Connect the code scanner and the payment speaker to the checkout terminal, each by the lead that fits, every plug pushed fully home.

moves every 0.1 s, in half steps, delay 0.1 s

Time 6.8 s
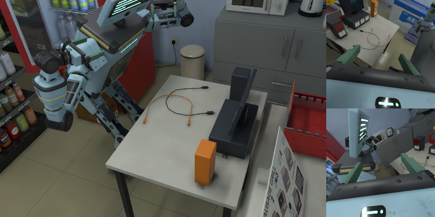C540 R416645529568510573570520432110e366715492 L488664634500550414400500500110e519698715

hold
B500498500
B501494502
B503487503
B504480505
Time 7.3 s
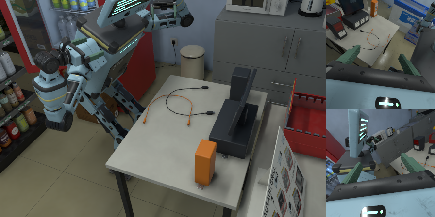C540 R415645527567510573571520432110e366715490 L487664632501550414400500499110e518698713

B504475506
B505471507
B506468508
B507466509
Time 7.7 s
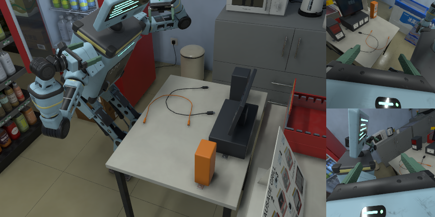C540 R414645513566510575572520434110e366715477 L483664620503550414400500497110e513698704

B507466509
B506466508
B506468508
B505471507
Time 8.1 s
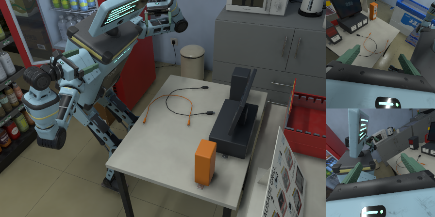C540 R412645499564510576574520436110e365715462 L479664608505550414400500494110e507698692

B505475506
B504480505
B502486504
B501493502
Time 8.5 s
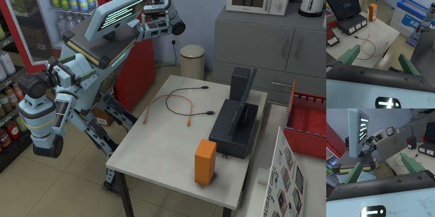C540 R412646492563510577575520437110e365715453 L477664601506551414400500493110e503698685

hold
hold
hold
hold
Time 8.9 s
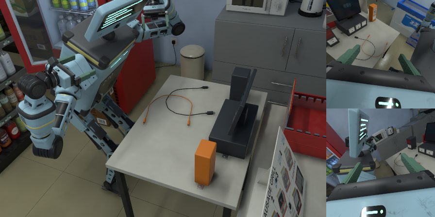C540 R412645492563510577575520437110e365715452 L477664602506550414400500493110e503698685

hold
hold
Re518504498
Re531504497
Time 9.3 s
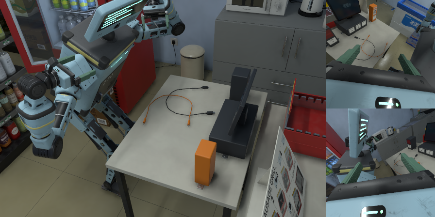C540 R412645492563510577575520437110e367716452 L477664602506550414400500493110e503698685

Re531504497
R501506501499500501460
R506516506494496506460
R514530511486492512460
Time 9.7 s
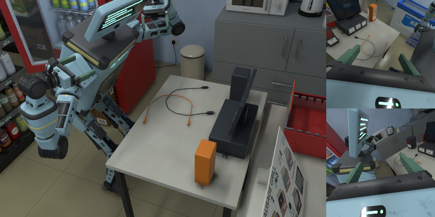C540 R413647493562513578575520437090e371716452 L477664602506551414400500493110e503698685

R522544518479490516460
R526554522475488520466
R527558521473486522500
R527558521472486520500
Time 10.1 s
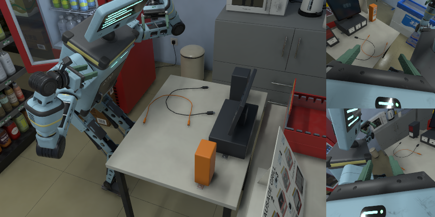C540 R419659497549537579578520441042e369713451 L477664602506551414400500493110e503698685

R526560519471486519500
R526558519471486519500
R527558521469486517500
R527556521471486516500
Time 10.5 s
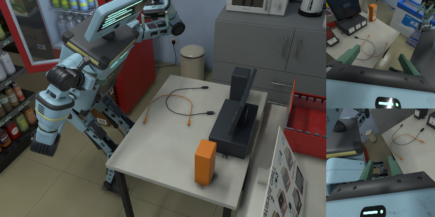C540 R424671501536558573581519445042e365704449 L477664602506551414400500493110e503698685

R524556518471488516500e490446493
R523556514472488515500e527468492
R526556514471486513500e556486491
R529556516469486515500e573496490
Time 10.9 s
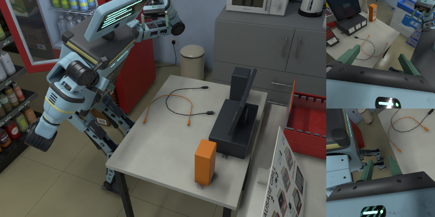C540 R429683505521576561585516450042e369697447 L477664602506551414400500493110e503698685

R527556518468488513500e582498496
R526556517469488512500e572492500
R527556515469486512500e561484500
R527554515469486512500e561478503
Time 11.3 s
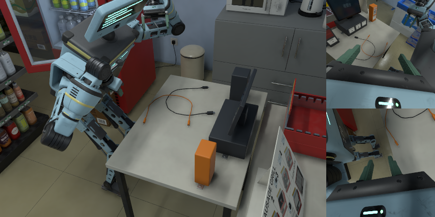C540 R435695509508590542589513456042e385695447 L477664602506551414400500493110e503697685

R527554515468486510500e564478506
R527554515466486509500e562478507
R529554514466486509500e564474512
R529552514468486508500e567474517
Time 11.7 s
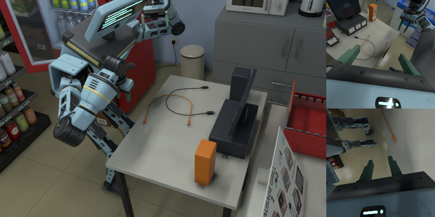C540 R442708512496599515593509463042e399690449 L477664602506551414400500493110e503697685

R530552515468486508500e564470517
R530550515466486506500e565466522
R530550515466486503500e567464529
R530550515468486505500e567468531
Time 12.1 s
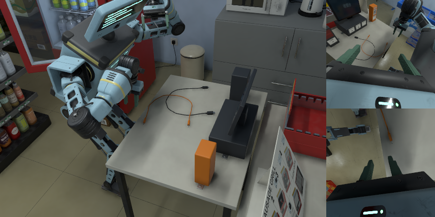C540 R448719515492599489596505472042e414683454 L477664602506551414400500493110e503697685

R531550514466486503500e570464540
R531548514466486503500e570458545
R531546516468486502500e569456553
R527540515472486500500e560462553
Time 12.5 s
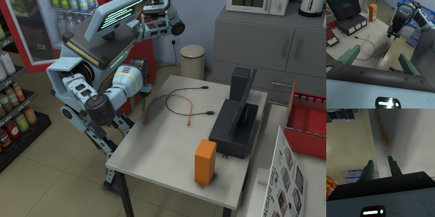C540 R454728518491594467598502480042e429675464 L477664602506551414400500493110e503698685

R519526510480490500500e542474540
R510516504489496500500e523482525
R506508503496498499500e510482515
R503504503499498499500e503480508
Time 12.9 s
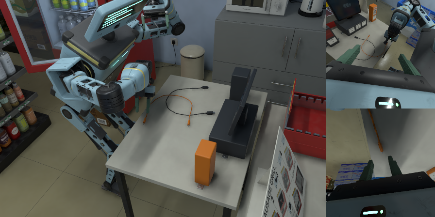C540 R457733519493590456599500484042e436670470 L477664602506551414400500493110e503697685

Re500484506
hold
hold
R501516499500498500500e502486507
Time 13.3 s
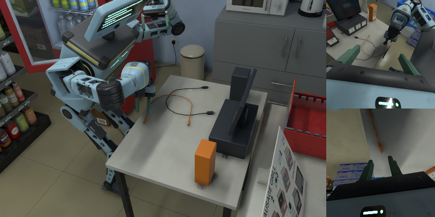C540 R457733519493590456599500485042e436668471 L477664602506551414400500493110e503698685

R506534497e504484510
R506546497500496500500e510506510
R504552499500496500487e513526504
R501544499e510524501
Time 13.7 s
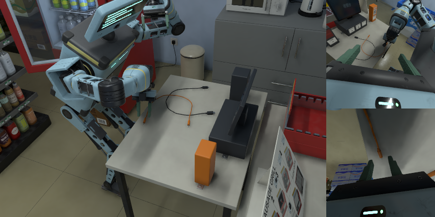C540 R458742519494589456599500487034e438669473 L477664602506551414400500493110e503697685

R501530499
R500516500
R500508500
R500506500
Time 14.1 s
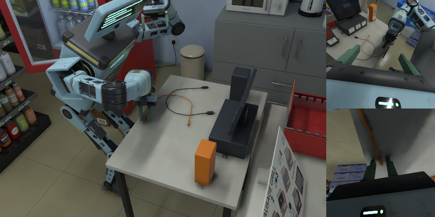C540 R458746518494589455599500487029e439671473 L477664602506550414400500493110e503698685

hold
R500506500500500500471
hold
hold
hold
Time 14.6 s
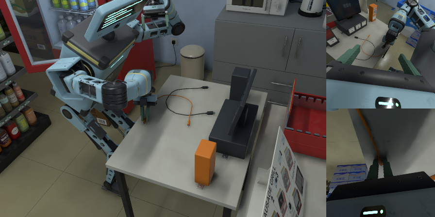C540 R459746518495589455599499487010e439671473 L477664602506550414400500493110e503698685

hold
hold
R497488497501496501500
R500468494501492501500
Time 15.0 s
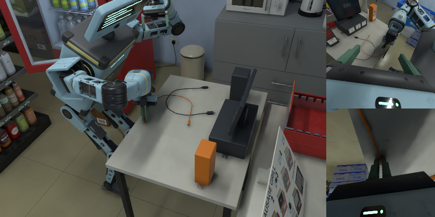C540 R458745518495589455599500488009e438671473 L477664602506550414400500493110e503698685

R514448474500482500500
R526444453500470500500
R537458433501464499500
R543478421500464500500e437488456
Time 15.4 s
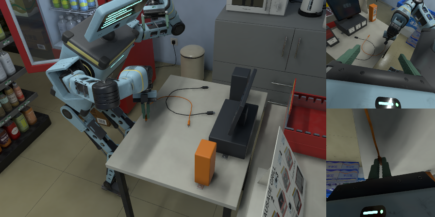C540 R463735509504590456600500508009e429665466 L477664602506550414400500493110e503698685

R545492416500464500500
R547496417499462499500
R545498416500462497500
R544498417500464497500
